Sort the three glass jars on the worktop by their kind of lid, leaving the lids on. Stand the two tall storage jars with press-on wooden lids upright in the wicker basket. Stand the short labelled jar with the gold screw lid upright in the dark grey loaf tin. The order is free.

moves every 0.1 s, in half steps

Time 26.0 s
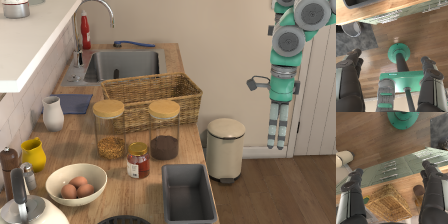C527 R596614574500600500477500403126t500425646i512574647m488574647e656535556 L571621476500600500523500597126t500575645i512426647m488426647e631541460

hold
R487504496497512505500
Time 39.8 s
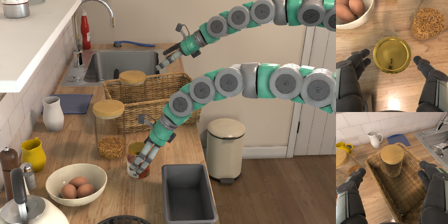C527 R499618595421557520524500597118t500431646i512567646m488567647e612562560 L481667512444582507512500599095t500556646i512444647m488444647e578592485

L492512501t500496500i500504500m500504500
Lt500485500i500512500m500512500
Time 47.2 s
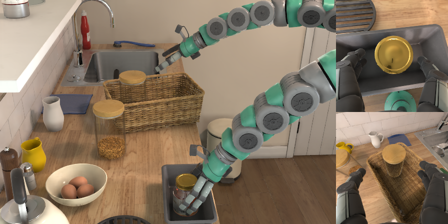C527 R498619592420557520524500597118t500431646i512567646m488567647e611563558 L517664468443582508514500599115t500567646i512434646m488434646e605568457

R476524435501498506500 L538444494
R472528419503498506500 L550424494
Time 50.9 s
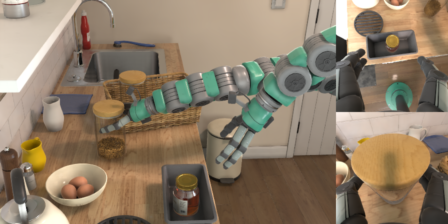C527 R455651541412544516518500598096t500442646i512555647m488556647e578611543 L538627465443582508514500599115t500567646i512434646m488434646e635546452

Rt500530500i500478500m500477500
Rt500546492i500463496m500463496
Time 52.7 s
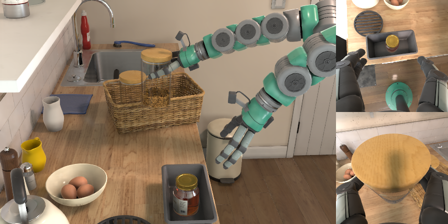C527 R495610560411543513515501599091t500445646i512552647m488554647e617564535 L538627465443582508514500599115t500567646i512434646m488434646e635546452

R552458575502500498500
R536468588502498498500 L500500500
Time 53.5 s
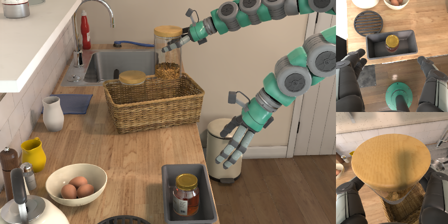C527 R503604601411544511513500599091t500445646i512552647m488554647e622556572 L538627465443582508514500599115t500567646i512434646m488434646e635546452

R500534579
R504544550500500500500
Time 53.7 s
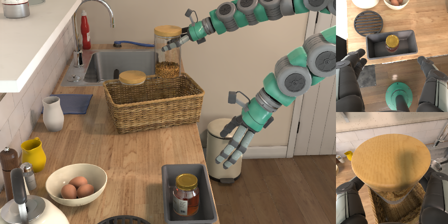C527 R503607610411544512513500599091t500445646i512552647m488554647e622559581 L538627465443582508514500599115t500567646i512434646m488434646e635546452

R506540523
R503520506
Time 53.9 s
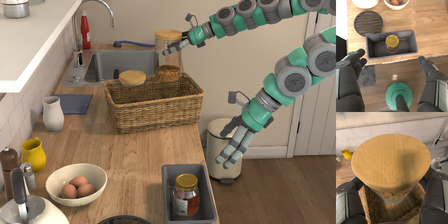C527 R503612613411544511513500599091t500445646i512552647m488554647e622561586 L538627465443582508514500599115t500567646i512434646m488434646e635546452

hold
hold
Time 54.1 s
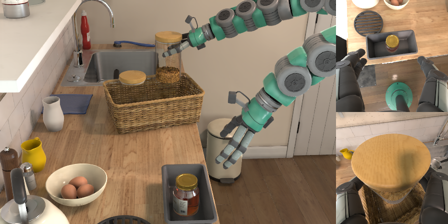C527 R503613613411544511513500599091t500445646i512552647m488554647e622561586 L538627465443582508514500599115t500567646i512434646m488434646e635546452

hold
hold
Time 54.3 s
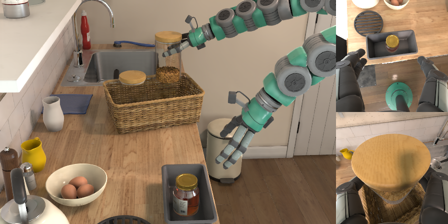C527 R503613613411544512513500599091t500445646i512552647m488554647e622561586 L538627465443582508514500599115t500567646i512434646m488434646e635546452

R500520500
R500548500
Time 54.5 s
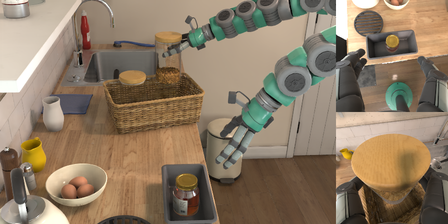C527 R503615613411544511513500599091t500445646i512552647m488554647e622562587 L538627465443582508514500599115t500567646i512434646m488434646e635546452

R500570500
R500582498
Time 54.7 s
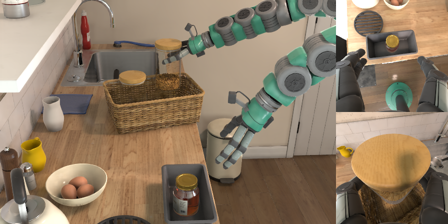C527 R503622614411544512513500599091t500445646i512552647m488554647e622567591 L538627465443582508514500599115t500567646i512434646m488434646e635546452

R502590498
R502590498
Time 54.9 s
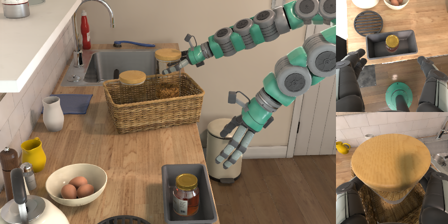C527 R503633613411544511513500599091t500445646i512552647m488554647e622575597 L538627465443582508514500599115t500567646i512434646m488434646e635546452

R502576498
R502560498
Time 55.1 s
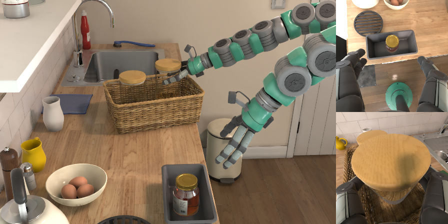C527 R503642613411544511513500599091t500445646i512552647m488554647e622583602 L538627465443582508514500599115t500567646i512434646m488434646e635546452

R500540502
R500522500
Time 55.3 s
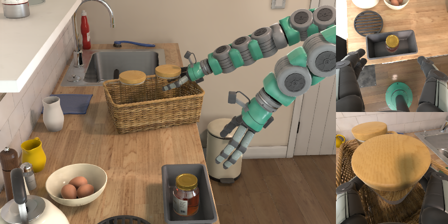C527 R503646613411544512513500599091t500445646i512552647m488554647e622588604 L538627465443582508514500599115t500567646i512434646m488434646e635546452

R502510500
hold
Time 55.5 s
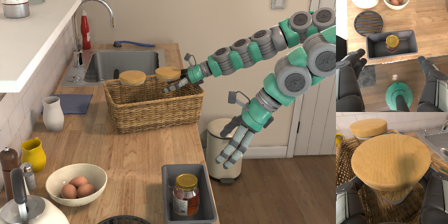C527 R503649613411544512513500599091t500445646i512552647m488554647e622590604 L538627465443582508514500599115t500567646i512434646m488434646e635546452

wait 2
R500502500t500524500i500481500m500481500
Rt500501500i500500501m500500501
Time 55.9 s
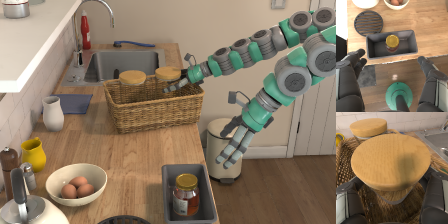C527 R503649613411544512513500599091t500445646i512552647m488554647e622590604 L538627465443582508514500599115t500567646i512434646m488434646e635546452

Rt500499500i500501500m500501500
R500500500t500499500i500502500m500502500
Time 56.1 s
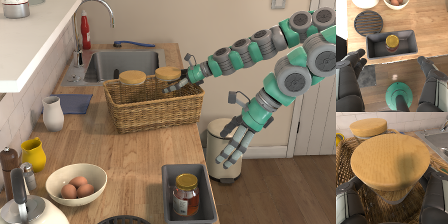C527 R503649613411544512513500599095t500442645i512554647m488556647e622590604 L538627465443582508514500599115t500567646i512434646m488434646e635546452

R500498500t500499500i500502500m500502500
R502498500t500499500i500503500m500502500
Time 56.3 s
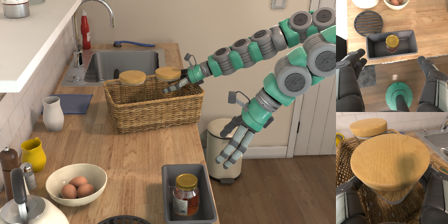C527 R503648613411544512513500599097t500441645i512555647m488557647e622589604 L538627465443582508514500599115t500567646i512434646m488434646e635546452

R504498499t500492500i500508500m500508500
R506496499t500487499i500512499m500512499
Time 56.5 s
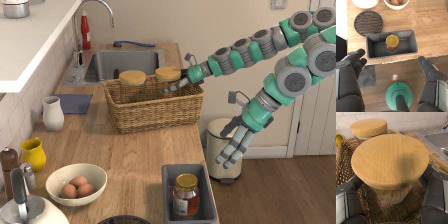C527 R504648613411544512513500599102t500439645i512557647m488559647e622589604 L538627465443582508514500599115t500567646i512434646m488434646e635546452

R518492497t500490499i500509499m500509499
R532484497t500497500m500504499
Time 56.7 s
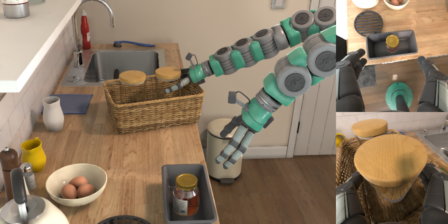C527 R505647613411544512513500599118t500430645i512565647m488567647e624588604 L538627465443582508514500599115t500567646i512434646m488434646e635546452

R554474496i500502500
R573466491
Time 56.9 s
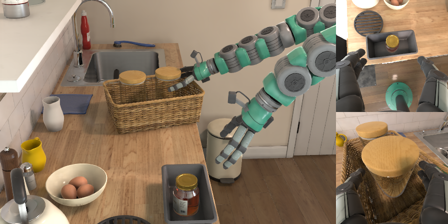C527 R511645612411544512513500599119t500431645i512566647m488567646e630586606 L538627465443582508514500599115t500567646i512434646m488434646e635546452

R582452492
R583446489
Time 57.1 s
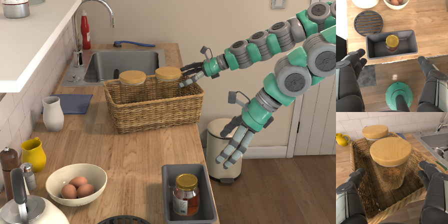C527 R520639611411543512513500599119t500431645i512567647m488567646e639581606 L538627465443582508514500599115t500567646i512434646m488434646e635546452

R580440492
R571438491
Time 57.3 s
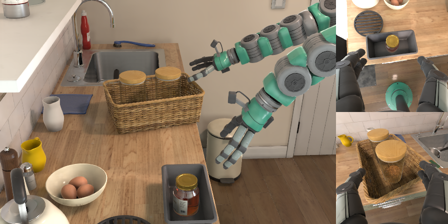C527 R527634610411543512513500599119t500431645i512567647m488567646e647574604 L538627465443582508514500599115t500567646i512434646m488434646e635546452

R554448496
R538464496
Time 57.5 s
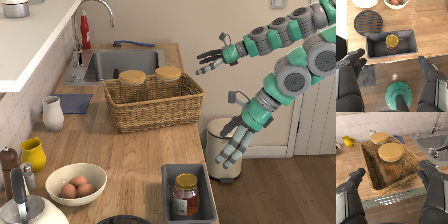C527 R535626609411543512513500599119t500431645i512567647m488567646e654568601 L538627465443582508514500599115t500567646i512434646m488434646e635546452

R520482499
hold
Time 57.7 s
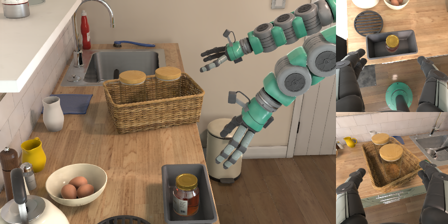C527 R538624609411544512513500599119t500431645i512567647m488567646e656565599 L538627465443582508514500599115t500567646i512434646m488434646e635546452

R500500500500498500500
R500500498
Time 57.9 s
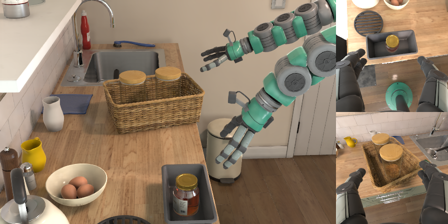C527 R538624609411544512513500599119t500431645i512567647m488567646e656565599 L538627465443582508514500599115t500567646i512434646m488434646e635546452

hold
hold
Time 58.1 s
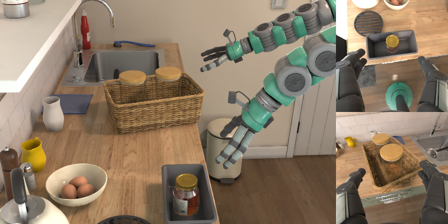C527 R538624609411544511513500599119t500431645i512567647m488567646e656565599 L538627465443582508514500599115t500567646i512434646m488434646e635546452

hold
hold
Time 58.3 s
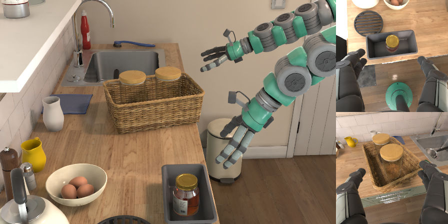C527 R538624609411544511513500599119t500431645i512567647m488567646e656565599 L538627465443582508514500599115t500567646i512434646m488434646e635546452

hold
hold
